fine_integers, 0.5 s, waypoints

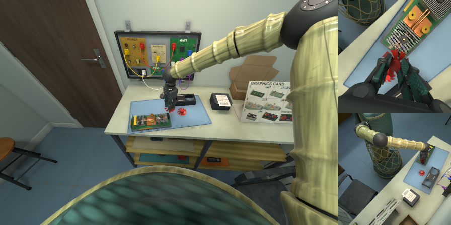R 667 167 137, -1 0 -100, 66 75 -1, 26. Camera 126 21 680, 65 18 -74, 27 -96 0
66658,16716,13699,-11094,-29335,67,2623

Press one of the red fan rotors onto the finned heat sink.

62244,21793,11570,-11089,-29322,7,1852
